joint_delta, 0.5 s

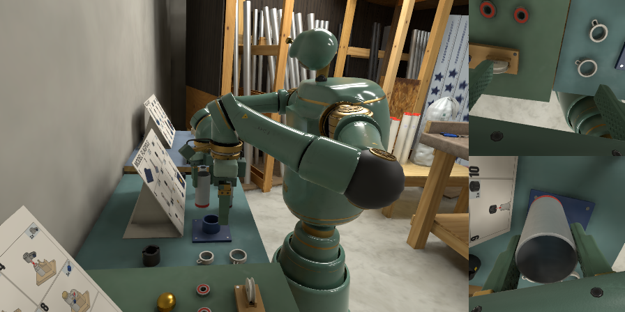R joints 92 5 -90 87 -133 109 107, 457 42 168, 0 -1 -100, -87 -49 1, 50. L joints 87 75 -68 121 137 -125 89, 402 355 257, -1 0 -100, 0 -100 0, 110. Torso joints 287. Base. Camera 433 919 575, -8 -94 -33, -100 6 7

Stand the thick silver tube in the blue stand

R489413497458488500545490 L499501500500500501499500 B500500500
